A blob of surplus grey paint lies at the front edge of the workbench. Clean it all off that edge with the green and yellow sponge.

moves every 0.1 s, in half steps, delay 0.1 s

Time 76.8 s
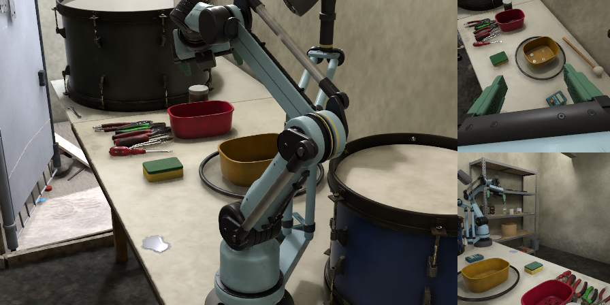C524 R492593564516562577598479497094

hold
R496508507500502500500
R489520518499506502500
R476540533498512506500
R466560547496518507500
R457574559496522507500
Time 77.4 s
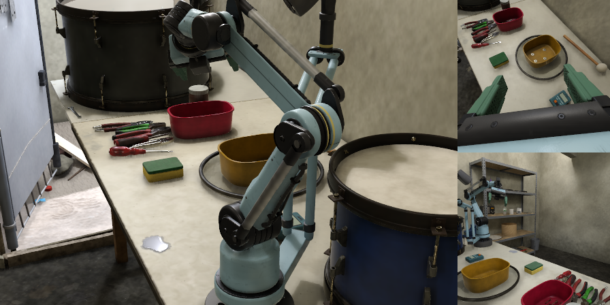C524 R489599569518563576598481492094

R456578563498524508500
R454578564498524508500
R454578564498524508500
R454578564500524508500
R455580565500526506500
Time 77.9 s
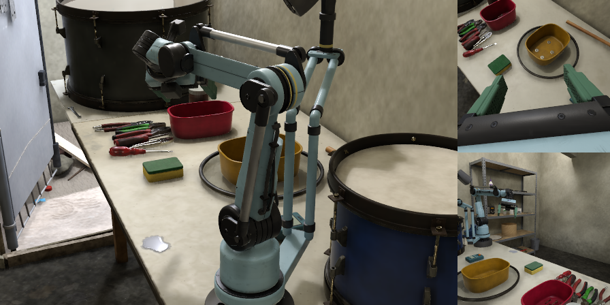C524 R479616583528566570596486474094

R456580563500526506500
R456578563500524506500
R454578564502524507500
R454578564503524505500
R454578564503524505500
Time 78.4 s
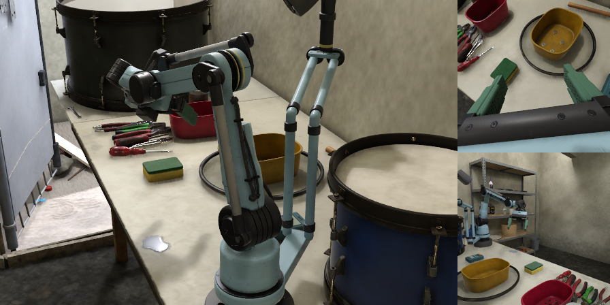C524 R468635599539567563588491454094

R454578564503524505500
R453578566505524504500
R454578564505524504500
R456576563505524504500
R459572559505522504500
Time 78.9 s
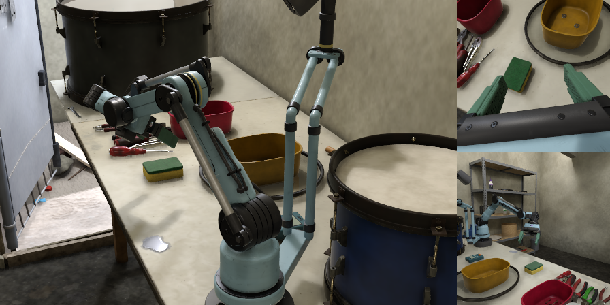C524 R456657616551566555575496434094

R463562552506520502500
R471548540506514502500
R481532526504510501500
R490516514
hold
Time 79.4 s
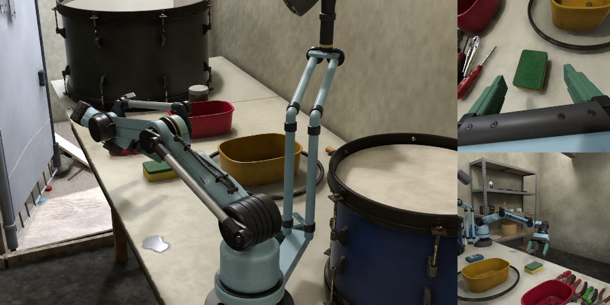C524 R449669626558565550565500424094

hold
hold
R509508511504500501500
R519518522507502504500
R531530538509504506500
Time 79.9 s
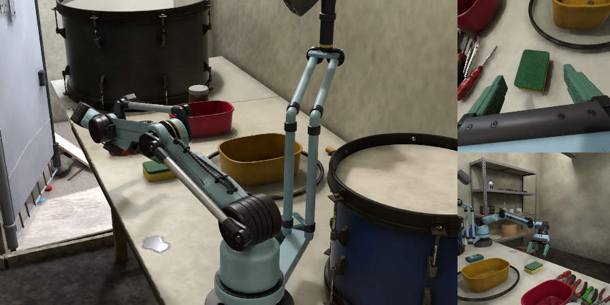C524 R450670628558564551565501424094

R533540544510504509500
R533548538508504508500
R524550525
R517546513
R511536505500500500492
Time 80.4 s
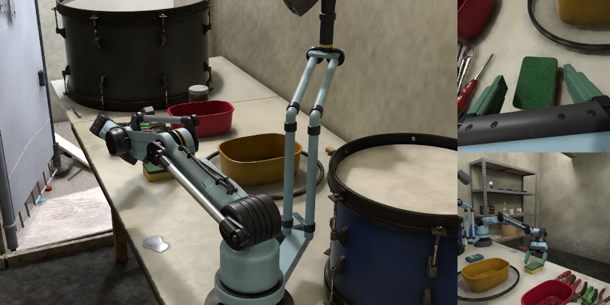C524 R457680636556564553563509423094

R512522493497502497500
R515510483493504494477
R518504478490506491500
R516502479490506491500
R510500486
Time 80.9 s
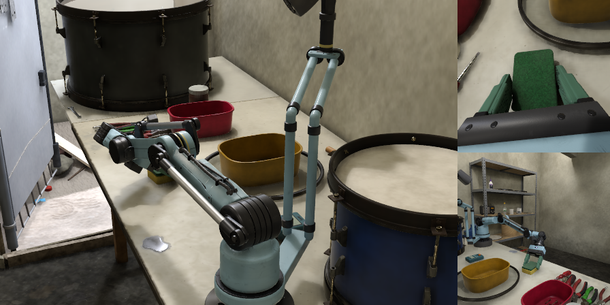C524 R460685634559564549562504421071

R504500493496502499500
R502500499498500499500
R502500501498500499476
hold
hold
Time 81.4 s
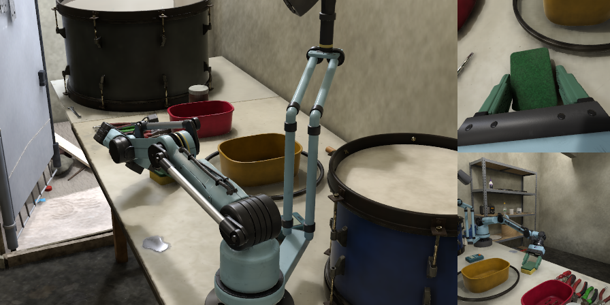C524 R462684632561564546560500420071

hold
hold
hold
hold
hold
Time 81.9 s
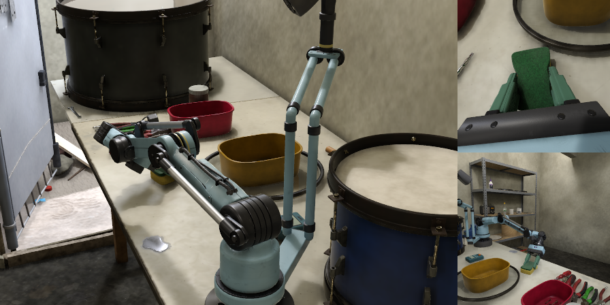C524 R462684632561564546560500420049

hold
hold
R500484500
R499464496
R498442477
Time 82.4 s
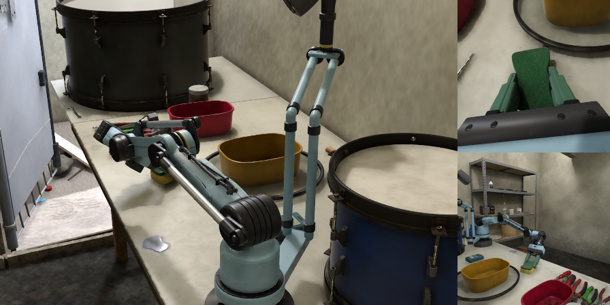C524 R462682632561564546560500420049

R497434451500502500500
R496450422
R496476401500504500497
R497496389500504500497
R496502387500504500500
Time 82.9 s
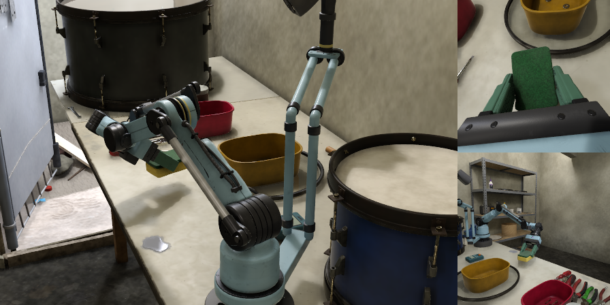C524 R461672618561564546559500420062

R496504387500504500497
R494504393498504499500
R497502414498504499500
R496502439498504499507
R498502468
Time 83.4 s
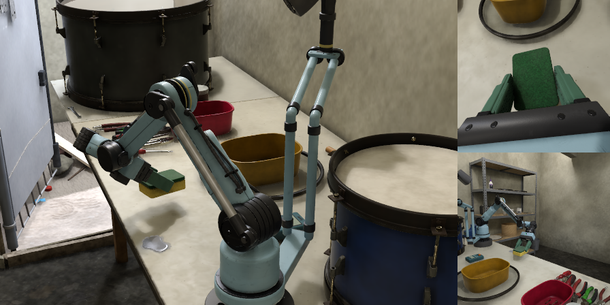C524 R460672591563564544557500418063

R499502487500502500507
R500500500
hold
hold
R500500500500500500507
